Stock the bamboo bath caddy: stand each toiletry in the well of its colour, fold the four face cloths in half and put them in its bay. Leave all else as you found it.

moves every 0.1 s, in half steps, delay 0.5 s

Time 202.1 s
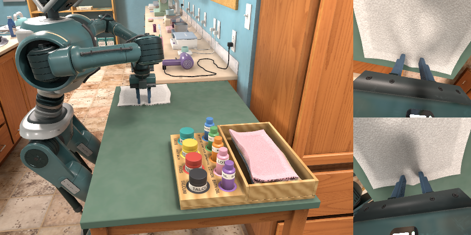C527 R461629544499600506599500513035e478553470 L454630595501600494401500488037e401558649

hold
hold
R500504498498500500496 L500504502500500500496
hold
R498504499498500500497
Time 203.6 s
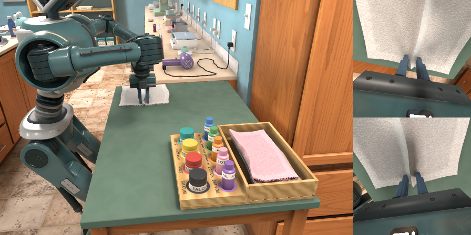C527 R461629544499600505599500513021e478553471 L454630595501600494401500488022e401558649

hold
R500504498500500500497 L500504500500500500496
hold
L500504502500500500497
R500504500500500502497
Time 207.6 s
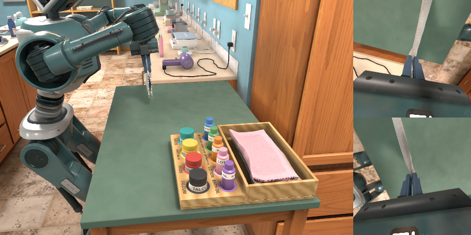C527 R470589538509599507599490513005e474531460 L464590590512599496401511487005e407547647

R570494457500500492500 L568494455500498492500
R570492457502500491500 L568492455500498492500e556478460
R570492455502498491500 L568492455500500492500
R568492455500498492500 L566492456500500492500
R568492457501500494500 L566492456500498492500
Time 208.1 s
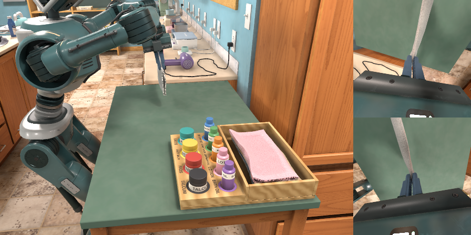C527 R487585528516598508598483513005e474532448 L480586580518598497403518486005e424540640

R570492457501500494500 L568492457500498492500
R570494455502498491500 L568492455500498492500
R568494455502498491500 L568492455500498492500
R568492457502500491500 L568492455500500492500
R570490457500500492500e495500487 L568492455500500490500
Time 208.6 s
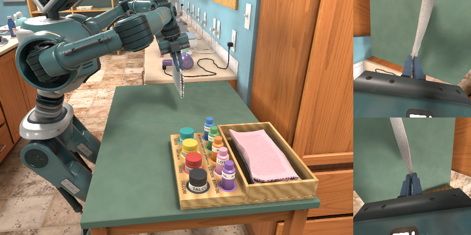C527 R504583517522597509596477514005e473534440 L497584569524597497404523486005e436537630

R570492457500500492500 L568492455500498490500
R570490455500498492500 L566492456500498492500
R568492455502498491500 L566492456500498492500
R568492455502500491500 L568492455500498492500
R566492458500500492500 L566492456500500492500
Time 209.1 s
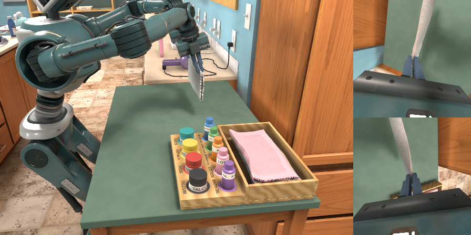C527 R522581505528595510594470514005e472537433 L515582557531595498406530485005e449535616

R563492461500498492500 L560494459500500492500
R556494466501498494500 L553494465500498492500
R548494470501500494500 L547494471
R540496476 L537494475499500494500
R530496481501500496500 L530496481
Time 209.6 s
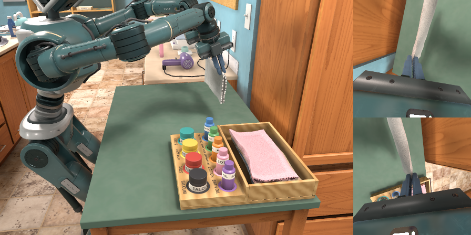C527 R543578491535593512592463515005e471539432 L535580543538593499409537483005e460536595

R522496487 L522498487
R514496490499500496500 L514498490501500498500
R507498496 L507498494
hold
hold
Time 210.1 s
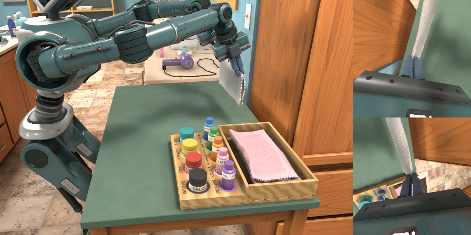C527 R555577484539591512590460515005e473540434 L547579536542591498411541482005e463538580

hold
B500499500
B500496499
B501491499
B501486498
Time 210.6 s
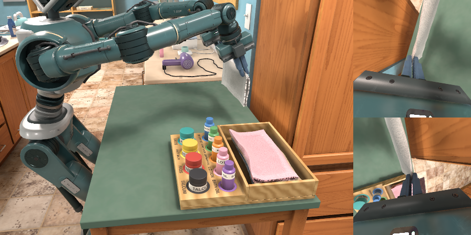C527 R557577482540591512590458515005e473540435 L549578534543590499411542483005e464538577

B501482498
B501479497
B502476497
B502472496
B502469496
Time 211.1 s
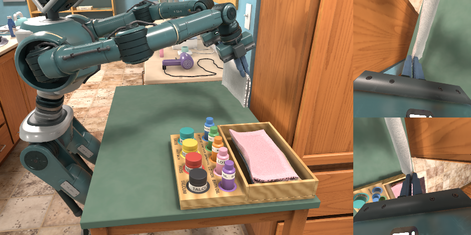C527 R557577479540591512590458515005e473540431 L549578530543590499411542483005e465538573

B502467496
B502465495
B502463495
B503462495
B503462495
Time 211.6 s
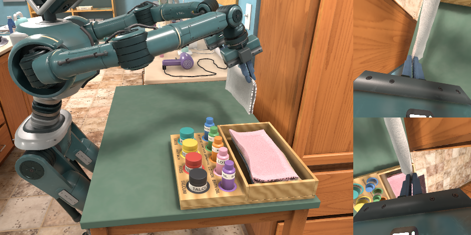C527 R559577465540591511590458514005e474540420 L552578517543590498411542484005e467538562

B502462495
B502463495
B502464495
B502465495
B502467496
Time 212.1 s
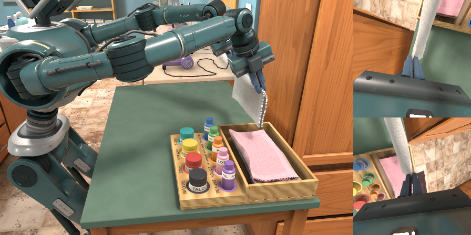C527 R562577439541591511590458512005e476540395 L555578492543590498410542486005e472538537

B502470496
B502473496
L501500502 B502476497
B502479497
B501483498
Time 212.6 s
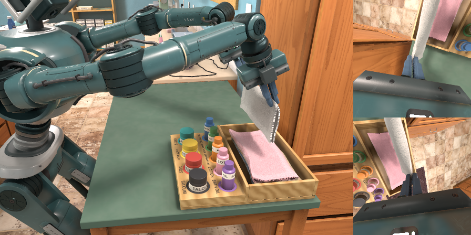C527 R563577419541591510590458511005e477540378 L558578471543590497410542487005e475538520

B501487498
B500492499
hold
hold
hold
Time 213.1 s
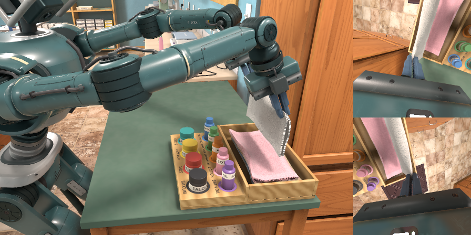C527 R565577403541591510590458510005e478540362 L560578456543590496410542488005e478538505

hold
hold
hold
hold
hold
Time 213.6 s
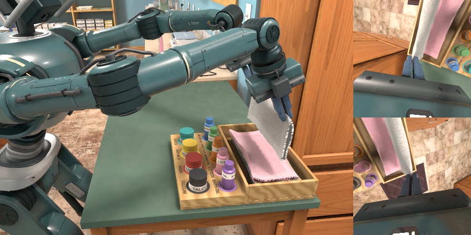C527 R564577400541591509590458510005e478540358 L560578453543590496410542489005e478538501

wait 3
R504504501501500498500 L506504500501500498500
R511508501501500496500 L513506500501500496500
R519512500500500492500 L520512502500500492500
R524514503501500489500 L524514503501500489500
R528516504502502487500 L528518504502500487500
R530518503502502487500 L532520503502500487500
R528520502500500487500 L528520504500498487500
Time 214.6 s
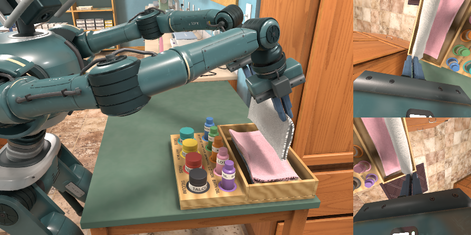C527 R565577400542590510590458509005e478541358 L560579453543590496410543489005e478538501

R522522504501500489500 L521520502501498489500
R518520503 L518520503
R513522502501500496500 L515520502501500496500
R513524500501500496500 L513522502501500496500
R511522501501500496500 L509524501501500496500
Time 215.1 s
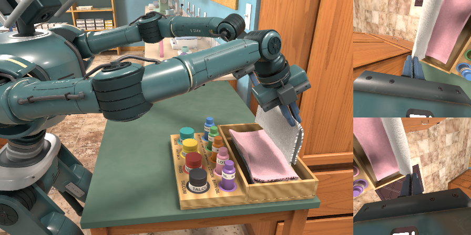C527 R571581401550586510586449508005e479544359 L567583453552586497415551489005e479542500

R500518500 L500520500499500498500
R489518499500500500500 L491518499
R485516498501500502500 L485516498501500502500
R485516498499500504500 L483516499
R482516497499500504500 L482516497499500504500
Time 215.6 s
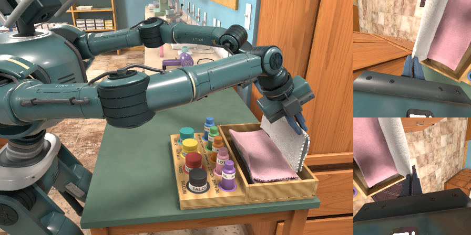C527 R576587402555583511583444508005e480547360 L572588454557582498418556489005e480545499

R479518498499500504500 L480518498498500507500
R476520497499500504500 L479520498
R478520496500500506500 L478520496499500504500
R478522496500500506500 L478520496500500506500
R476522497500500506500 L477522499500500506500
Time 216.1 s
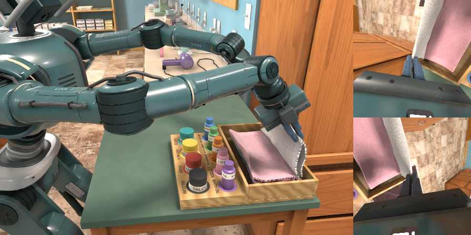C527 R574592401554583510583445508005e479549357 L569594454557582498418556489005e480547502

R476522497500500506500 L477522499500500506500
R477522499500500506500 L476522497500502506500
R476524497498498507500 L474524497500502508500
R474524497499498509500 L474524497499500509500
R474524497500500508500 L476522497498500507500
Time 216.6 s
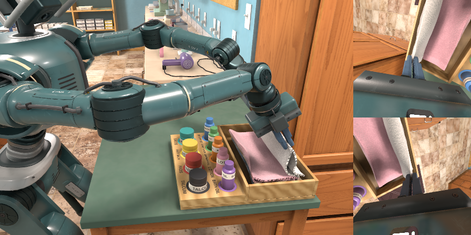C527 R568597401551586510585449508005e478550354 L564599453552585497415552489005e480547505

R476522497500500506500 L476522497500500506500
R478520496498500507500 L477520499500500506500
R476518497498500507500 L479518498500500506500
R477516499500500506500 L479516498500500506500
R478516496500500506500 L478516496500500506500
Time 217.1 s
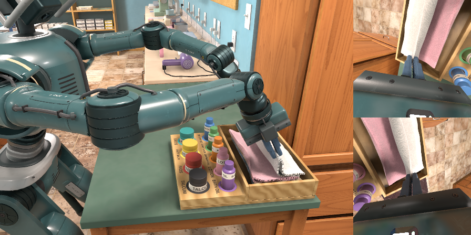C527 R562603400545589510588454509005e476552350 L557605452547588497412546489005e480549508

R478516496500500506500 L478516496500500506500
R479516498500500506500 L480514498500500506500
R485512498 L483512499
R489508499499500502500 L489508499499500502500
L496504499
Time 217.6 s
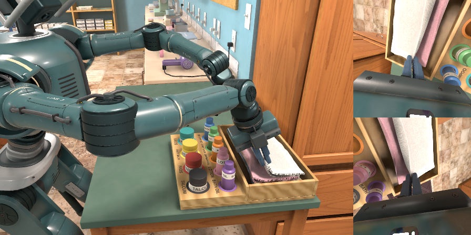C527 R555609399540591509591460510005e474553347 L550611452542591496409541489005e480551511

hold
R500500500
hold
R500500500500500500519 L498500501500500500519
hold
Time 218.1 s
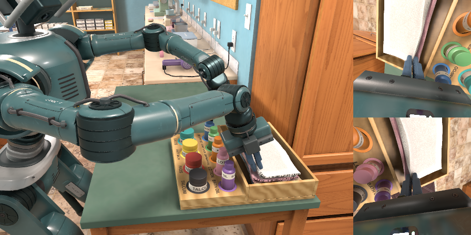C527 R551612399536593509592463510005e474554346 L546614451538592496408538488005e480551512

hold
hold
hold
hold
hold
hold
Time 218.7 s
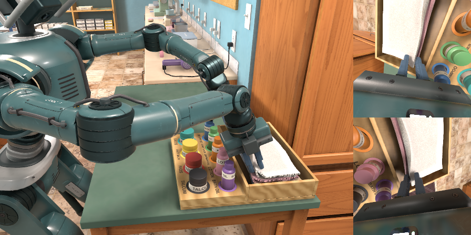C527 R551612399536593509592463510019e474554346 L546614451538592496408537488023e480551512

R494494500 L496494499
R489488499 L489488499
R487484498 L487484498
R487482498 L487482498
R487476500 L489476499
R489470499500500500504 L489470499500500500504
R491466499501500502500 L491466499
R493464498501500502508e495478497 L491462499499502502508
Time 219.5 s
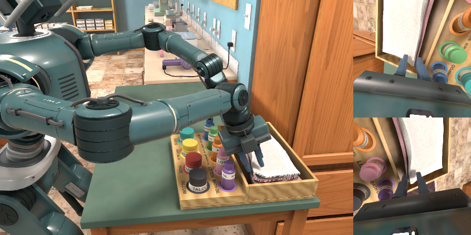C527 R549611398536593509592463510024e473554345 L544612451538592496408537488024e480550513

R496456499499500502500 L494456500499502504500
R496452499499500504504 L496452499499500504504
R496460501499500504500 L496462499501500504500
R498472501 L498474499501500504500
R498486501501500502500 L498486501
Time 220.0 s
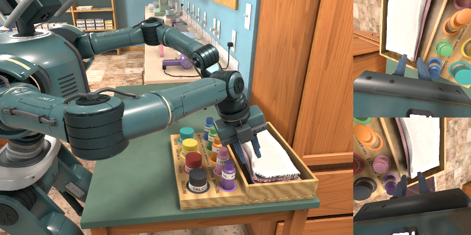C527 R546602398536593509593463510036e471549342 L541604450538593495408537489036e479545515

R500496500
L500500500
hold
R498500499500500500506 L498500501500500500506
R489494499499500502500 L489494499499500502500
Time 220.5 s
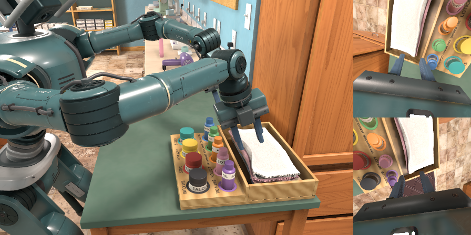C527 R545593398533594508593466510040e471545343 L541595450535594495407534489040e478542514

R478486496500500506516 L479486498499500504515
R461478497499500509500 L463478501499500509500
R449474497497500511509 L448474508500502513509
R439480500497500511500 L437480526502502512500
R434488502497502511508 L434488545502502512508
R430492505497502511500 L433492556504502511500
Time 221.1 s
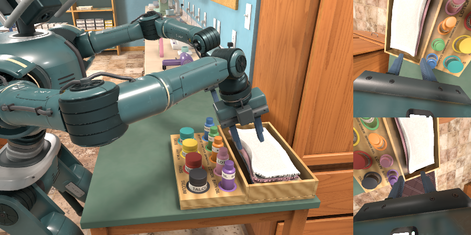C527 R544593398532594508594467510046e471545343 L540594450534594495406533489046e478541514

R430492505499502511507 L430494559504502511507e472488565
R430494503499502511500 L428494560504502511500e467486564
R430494503497504511508 L430494559504502511508
R430494505497502511500e484486488 L431494561504502511500
R430494505497502511508 L431494561502502512507
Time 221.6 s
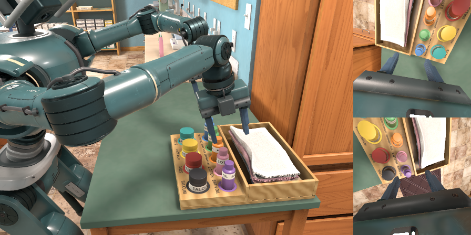C527 R530587398523597506597476510072e467542339 L526589455525597495404524490072e475538523

R430494503497502511500 L430494559502502512500
R430492503497502511507 L430494559504504511508
R430492505497502511500 L430492559504504511500
R432492504497504511506 L432492558502502512506
R439494504497502509500 L437494553501502510500
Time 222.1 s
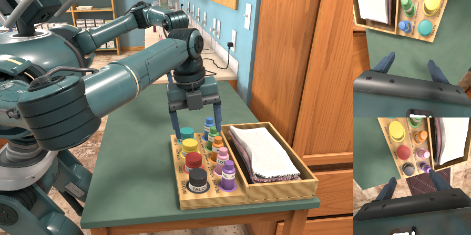C527 R511586399514599504599485508087e462540334 L507587471515599497401515492087e466535541

R445496504497502509500 L445496546503502510500
R459496502 L461496535
R475498499499500504500 L475498522501500504500e477498515
R489498499 L488500510501500504500
hold
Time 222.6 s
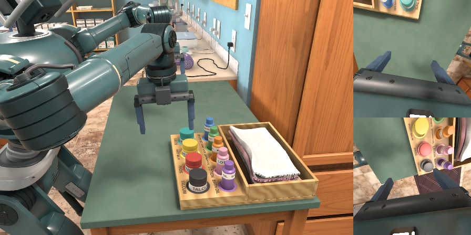C527 R490584400504600501600496506108e458538331 L486585489504600498400504495108e451537559

hold
L500500500
hold
hold
hold
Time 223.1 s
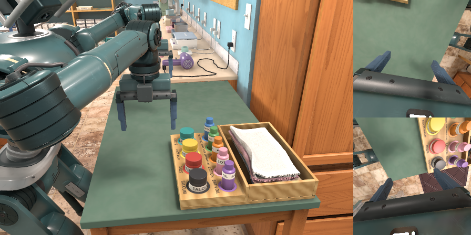C527 R483583400500600500600500505108e457538331 L478584495500600500400500496108e446538563

hold
hold
hold
hold
hold
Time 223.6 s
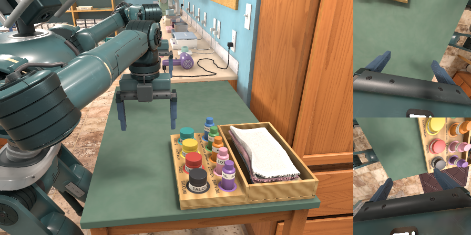C527 R483583400500600500600500505108e457538331 L478584495500600500400500496108e446538563

hold
hold
hold
hold
hold
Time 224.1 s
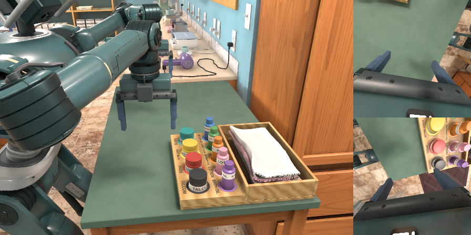C527 R483583400500600500600500505108e457538331 L478584495500600500400500496108e446538563

done
